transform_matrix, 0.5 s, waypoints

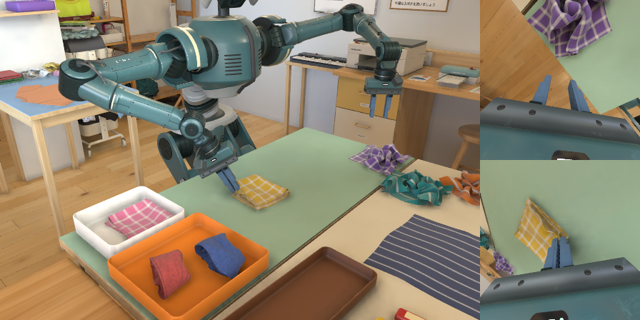R 343 -286 28, 34 35 -87, -63 -61 -49, 3. L 468 295 119, -1 0 -100, -77 -63 1, 35. Base. Camera 1028 -982 565, -62 66 -42, 73 69 -1
right matrix: 0.701 -0.626 0.342 0.343 -0.713 -0.608 0.350 -0.286 -0.011 -0.489 -0.872 0.028; gripper: 0.003
left matrix: 0.633 -0.774 -0.007 0.468 -0.774 -0.633 -0.005 0.295 0.000 0.008 -1.000 0.119; gripper: 0.035
base: 0.000 0.000 0.000

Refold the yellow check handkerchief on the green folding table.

right matrix: 0.701 -0.624 0.345 0.338 -0.713 -0.604 0.356 -0.287 -0.014 -0.495 -0.869 0.023; gripper: 0.002
